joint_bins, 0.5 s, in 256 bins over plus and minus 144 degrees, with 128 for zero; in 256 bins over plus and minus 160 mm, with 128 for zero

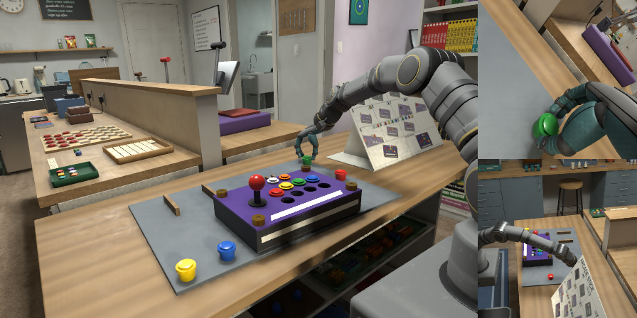R joints 31 52 16 60 13 38 -42, 652 -168 40, 0 0 -100, 99 16 0, 35, tips 13 15 104, 20 63 105, 5 64 105. Torso joints 447. Base. Camera -61 498 358, 82 -47 -31, -51 -86 -6

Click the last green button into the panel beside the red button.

128 128 128 128 128 128 128 44 129 136 127 127 120 127 128 122 127 128 128 128 128
